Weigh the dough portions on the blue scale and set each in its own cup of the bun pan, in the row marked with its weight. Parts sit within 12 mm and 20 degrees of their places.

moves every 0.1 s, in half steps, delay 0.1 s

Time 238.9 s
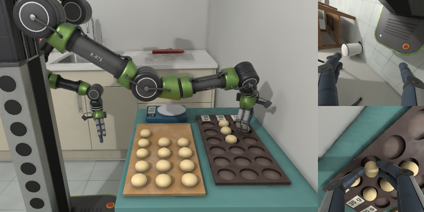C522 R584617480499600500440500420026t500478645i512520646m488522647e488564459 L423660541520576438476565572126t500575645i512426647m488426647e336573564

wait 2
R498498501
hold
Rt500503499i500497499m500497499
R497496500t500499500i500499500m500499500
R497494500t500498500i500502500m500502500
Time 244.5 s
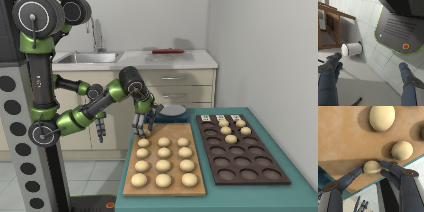C522 R485617475500600500449500414041t500470645i512528646m488529647e400602452 L423660541520576438476565572126t500575645i512426647m488426647e336573564

Rt500501500i500499500m500499500
Ri500501500m500501500
Rt500498501
Rt500503500i500497500m500496500
Rt500504500
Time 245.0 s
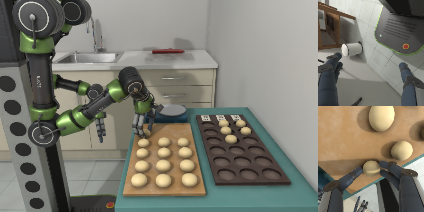C522 R485617475500600500449500414039t500471645i512527646m488527646e400602452 L423660541520576438476565572126t500575645i512426647m488426647e336573564

hold
Rt500499500i500496500m500501500
Rt500502500i500499500m500498500
Rt500505499i500497500m500495499
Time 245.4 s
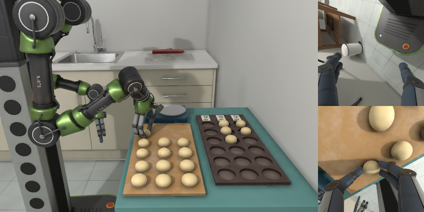C522 R485617475500600500449500414034t500473645i512524646m488525647e400602452 L423660541520576438476565572126t500575645i512426647m488426647e336573564

Rt500508498i500496499m500494498
Rt500506499i500497499m500496499
R500498500t500506499i500495499m500495499
R501486502
